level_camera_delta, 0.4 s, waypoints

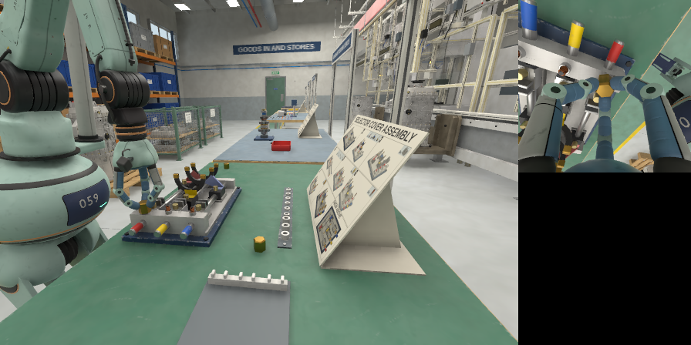R -278 230 529, 0 100 0, -96 0 28, 18, tips 0 -17 145, 15 8 146, -14 9 146. Base. Camera 1120, 0 29 96, 100 2 0

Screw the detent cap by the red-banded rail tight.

R501499499500483499509t500495500i504503500m496502501 B500500500
